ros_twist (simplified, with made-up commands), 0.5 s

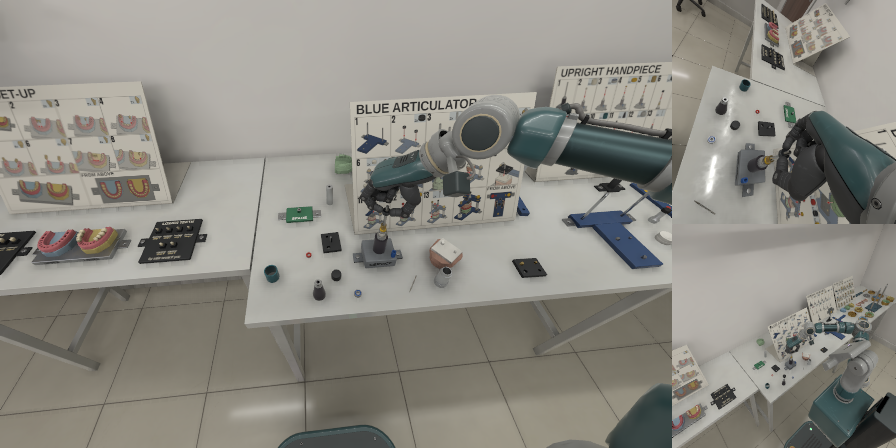R 473 -141 144, 0 0 -100, 47 88 0, 4, tips 17 32 107, 18 59 108, 6 44 69, -10 41 62, -21 40 56. Base. Head -6 49. Camera 130 -12 520, 65 -6 -75, -10 -100 0

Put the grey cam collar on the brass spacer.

twist: {linear: {x: 0.000, y: 0.000, z: -0.056}, angular: {x: 0.00, y: 0.00, z: 0.00}}
gripper: {position: 0.002}
thumb: {thumb_x: 0.000, thumb_y: 0.000, thumb_z: 0.000}
index: {index_x: 0.000, index_y: 0.000, index_z: 0.000}
middle: {middle_x: 0.000, middle_y: 0.000, middle_z: 0.000}
ring: {ring_x: 0.000, ring_y: 0.000, ring_z: 0.000}
little: {little_x: 0.000, little_y: 0.000, little_z: 0.000}
cmd_vel: {linear: {x: 0.000, y: 0.000}, angular: {z: 0.000}}
head: {pan: 0.00, tilt: 0.00}
